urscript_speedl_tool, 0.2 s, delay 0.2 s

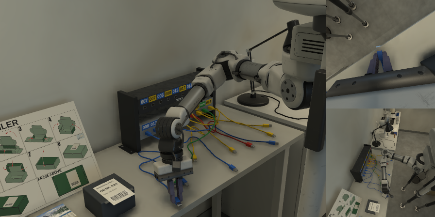R 17 663 892, 7 98 -19, -93 0 -36, 13. Camera 1457, -1 38 93, 100 3 0

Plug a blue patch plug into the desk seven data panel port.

speedl(in_tool([-0.017, -0.019, -0.165, 0.21, 0.00, -1.02]), a=5)
rq_move(255)
